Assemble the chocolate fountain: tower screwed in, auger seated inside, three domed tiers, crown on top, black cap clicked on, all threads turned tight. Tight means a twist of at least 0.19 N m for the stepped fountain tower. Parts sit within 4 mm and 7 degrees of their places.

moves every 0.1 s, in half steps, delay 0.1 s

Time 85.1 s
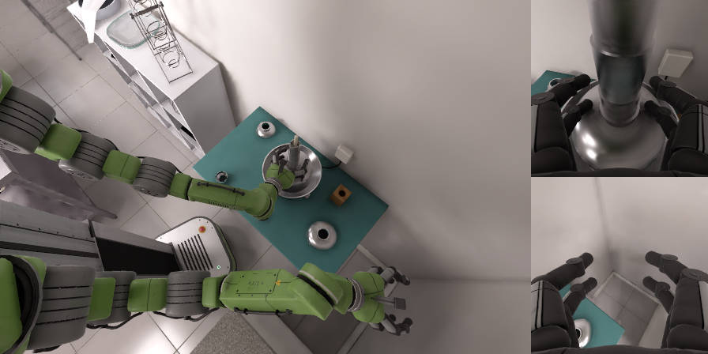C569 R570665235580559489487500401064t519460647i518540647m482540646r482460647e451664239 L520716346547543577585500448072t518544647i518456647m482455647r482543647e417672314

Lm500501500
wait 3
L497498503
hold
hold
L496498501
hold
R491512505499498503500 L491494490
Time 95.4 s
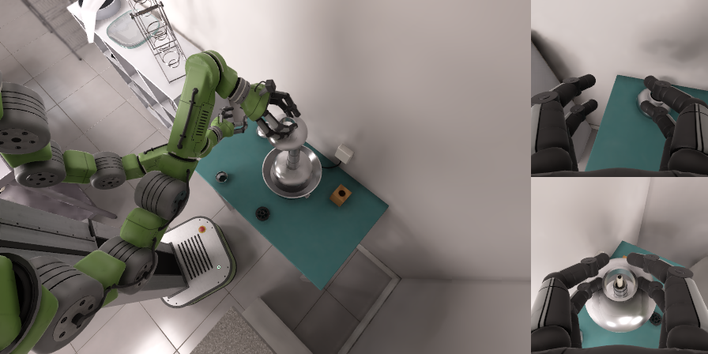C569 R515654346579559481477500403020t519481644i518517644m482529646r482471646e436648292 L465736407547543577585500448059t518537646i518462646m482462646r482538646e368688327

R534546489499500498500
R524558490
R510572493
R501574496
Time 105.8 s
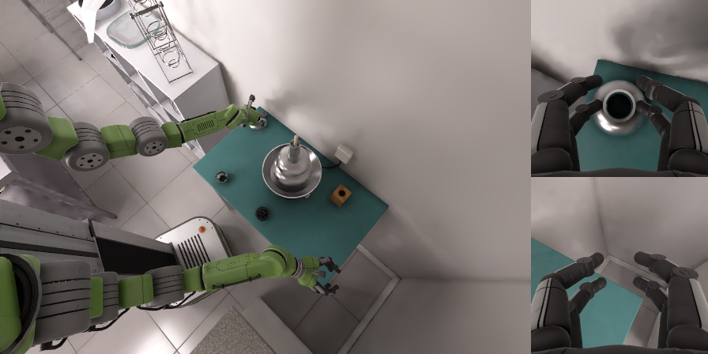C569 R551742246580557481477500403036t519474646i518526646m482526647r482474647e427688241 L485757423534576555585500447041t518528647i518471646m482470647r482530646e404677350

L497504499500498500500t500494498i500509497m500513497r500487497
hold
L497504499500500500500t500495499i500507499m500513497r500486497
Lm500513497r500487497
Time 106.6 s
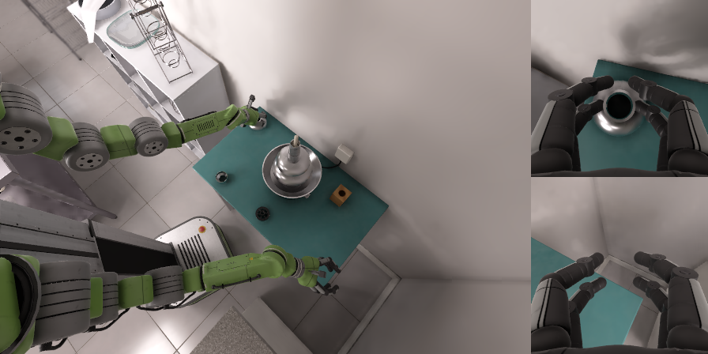C569 R551742246580557481477500403036t519474646i518526646m482526647r482474647e427688241 L485756422534576555585500448017t518518644i518485644m482473646r482527646e403677350

L513426469
L522412456
L525408446
L528406441
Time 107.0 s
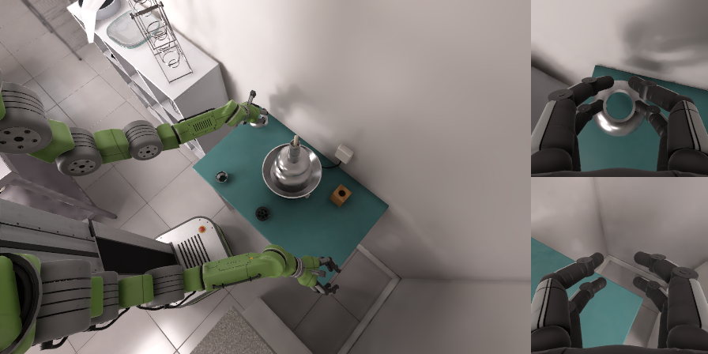C569 R551742246580557481477500403036t519474646i518526646m482526647r482474647e427688241 L487742417534576555585500448016t518518644i518485644m482473646r482527646e400675345

L530406442
L530406442
L530406442
L528406441
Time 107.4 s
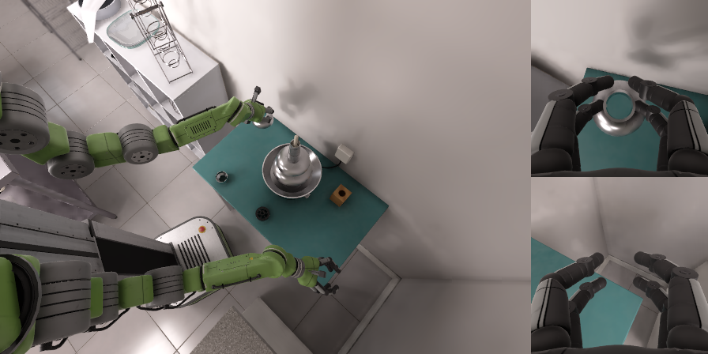C569 R551742246580557481477500403036t519474646i518526646m482526647r482474647e427688241 L493723405534576555585500448016t518518644i518485644m482473646r482527646e401671340

L528404441
Re503502501 L528406441e524458484
L528406443
L530406442
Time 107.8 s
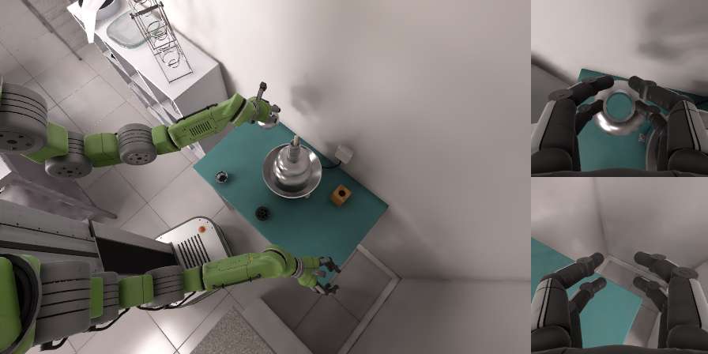C569 R551742246580557481477500403036t519474646i518526646m482526647r482474647e427689241 L499704393534576555585500448016t518518644i518485644m482473646r482527646e404664336

L528406441
L528406443
L526406444
L526406442
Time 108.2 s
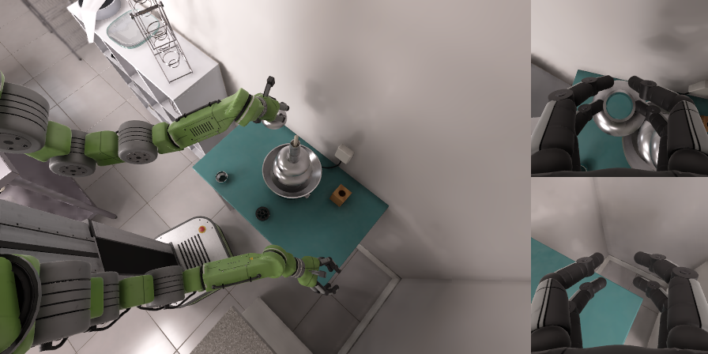C569 R551742246580557481477500403036t519474646i518526646m482526647r482474647e427689241 L506685381534576555585500448016t518518644i518485644m482473646r482527646e410655333

L526406442
L526408444
L528410443
L527422439
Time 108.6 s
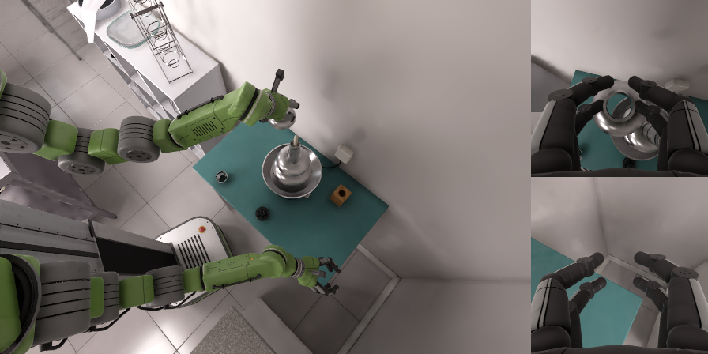C569 R551742246580557481477500403036t519474646i518526646m482526647r482474647e427689241 L512665368534576555585500448016t518518644i518485644m482473646r482527646e418644329

L525440433
L524470428
L521498426
L513514441
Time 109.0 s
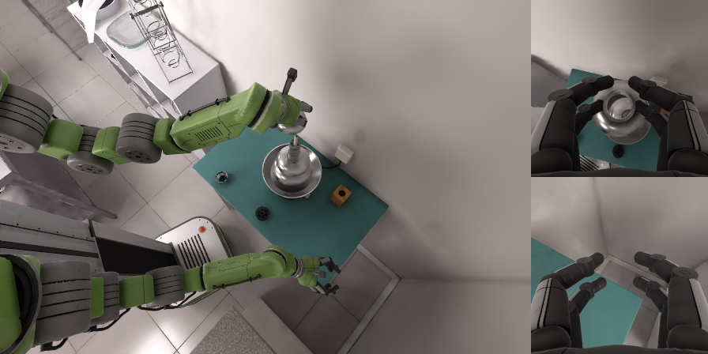C569 R551742246580558481477500403036t519474646i518526646m482526647r482474647e427689241 L518653355534576555585500448016t518518644i518485644m482473646r482527646e424634323

L507514462
L502508485
hold
hold
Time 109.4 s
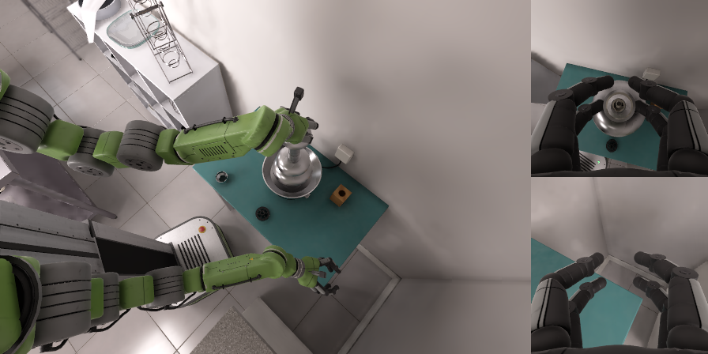C569 R551742246580558481477500403036t519474646i518526646m482526647r482474647e427689241 L520656345534576555585500448016t518518644i518485644m482473646r482527646e426634319

hold
L496498499
hold
L496512501
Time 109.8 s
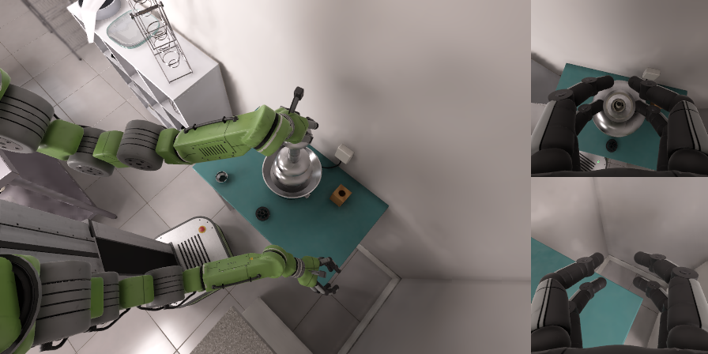C569 R551742246580558481477500403036t519474646i518526646m482526647r482474647e427689241 L520656346534576555585500448016t518518644i518485644m482473646r482527646e426634319

L500534506
L499556511
L499564509499500496500
L495566506498500492500
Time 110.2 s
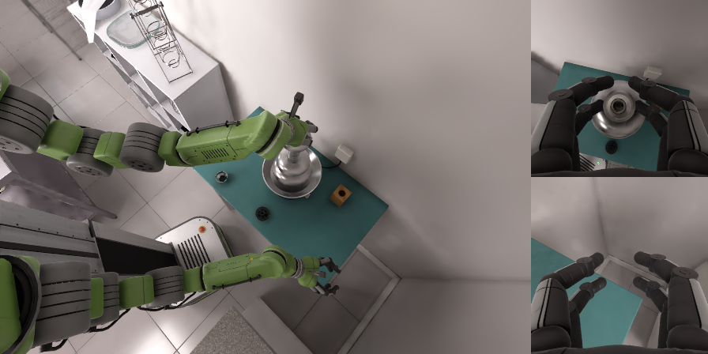C569 R551742246580558481477500403036t519474646i518526646m482526647r482474647e427689241 L521663346534576555585500448016t518518644i518485644m482473646r482527646e426638319

L491552505493500485500
L489536504491500484500
L489520504491500486500e476528510
L492512502495500489500e485516507
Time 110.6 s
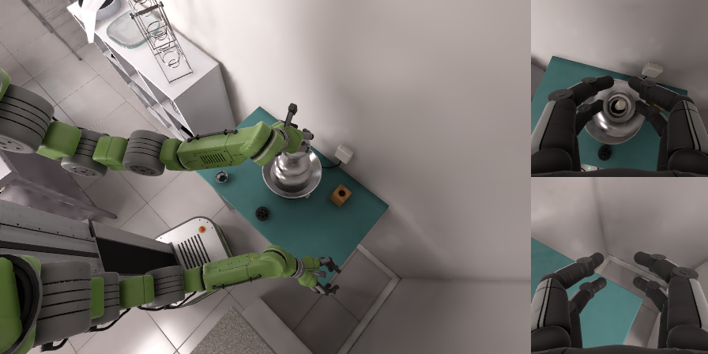C569 R551742246580558481477500403036t519474646i518526646m482526647r482474647e427689241 L521674347539576552585492448016t518518644i518485644m482473646r482527646e421648320

L494514502e493510504
L496516501
L496514501
L498510501
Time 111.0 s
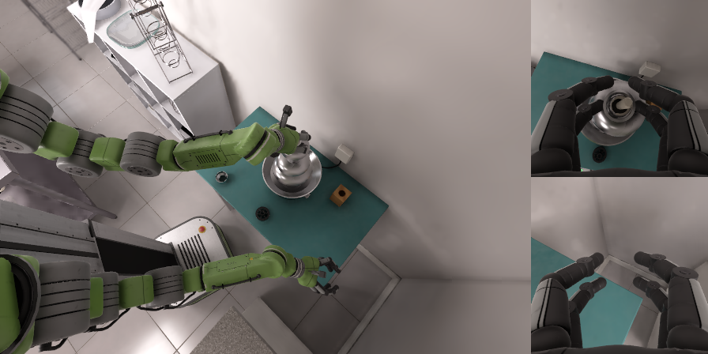C569 R551742246580557481477500403036t519474646i518526646m482526647r482474647e427689241 L520677347543575550584486448016t518518644i518485644m482473646r482527646e418651321

L499504498
L501502497501500504500
L501504497505500509500
L501506497505500511500
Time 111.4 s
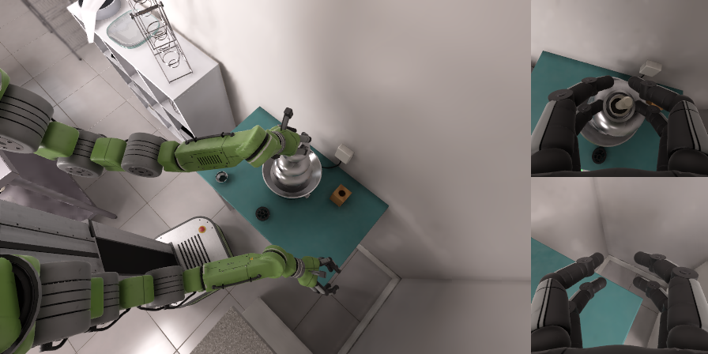C569 R551742246580558481477500403036t519474646i518526646m482526647r482474647e427689241 L520679347543575550585487448016t518518644i518485644m482473646r482527646e419651321

L501504497508500512500
L499504498507500510500
L497504499505500509500
L497504499502500506500
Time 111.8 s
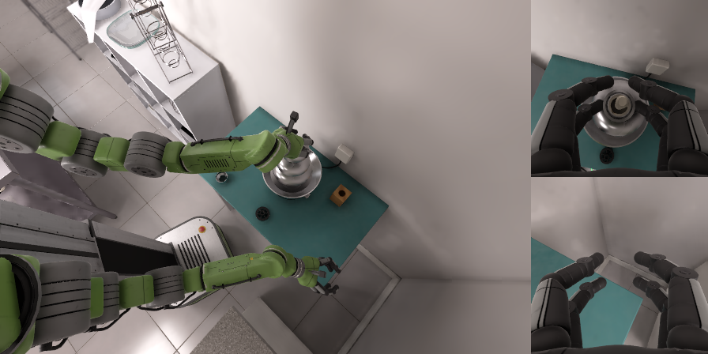C569 R551742246580558481477500403036t519474646i518526646m482526647r482474647e427689241 L521681347536576554585497448016t518518644i518485644m482473646r482527646e422648320

hold
L496498501
hold
hold
hold
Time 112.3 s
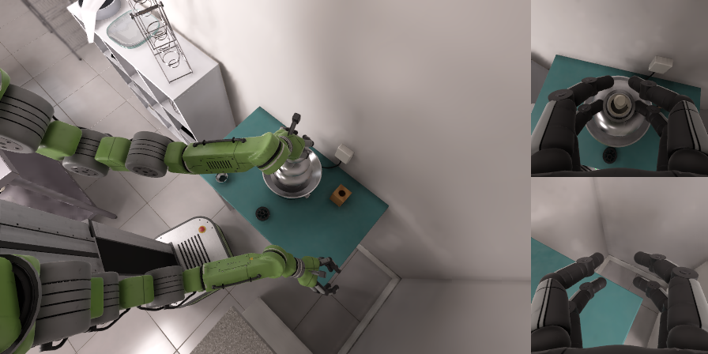C569 R551742246580558481477500403036t519474646i518526646m482526647r482474647e427689241 L521682347534576555585499448016t518518644i518485644m482473646r482527646e424647319

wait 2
L495496504
hold
L496498501
hold
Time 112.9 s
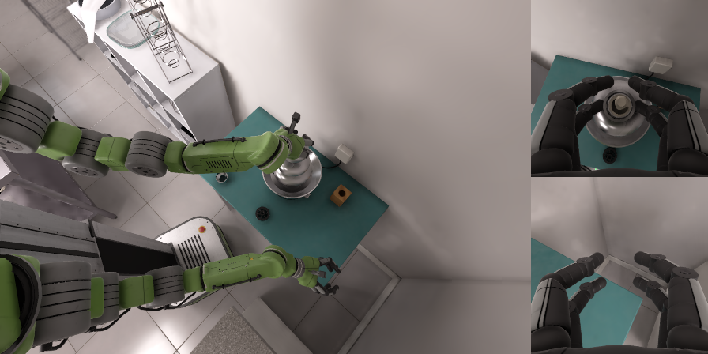C569 R551742246580558481477500403036t519474646i518526646m482526647r482474647e427689241 L521681347534576555585499448016t518518644i518485644m482473646r482527647e423647319

hold
L496500501
L496514501t500496498i500506497m500519494r500481494
L496530501t500492497i500511495m500524492r500476492
L496536501
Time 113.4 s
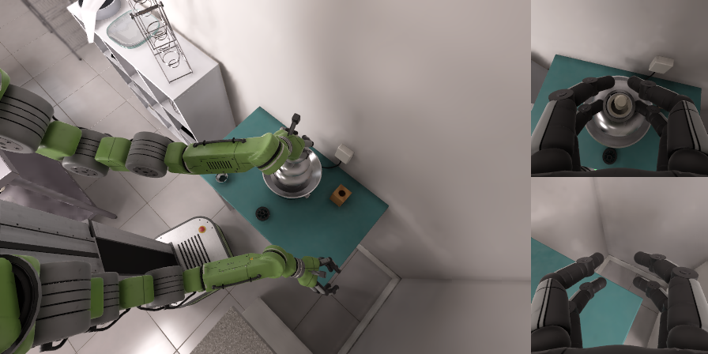C569 R551742246580558481477500403036t519474646i518526646m482526647r482474647e427689241 L521684347534576555585499448011t518515643i518488642m482473646r482527646e423648319

L496532501t500497499i500505498
L496520501t500505502i500494502m500516495r500484495
L496510501t500510503i500487505m500509498r500491498
L496502501t500518504i500477506m500497500r500503500
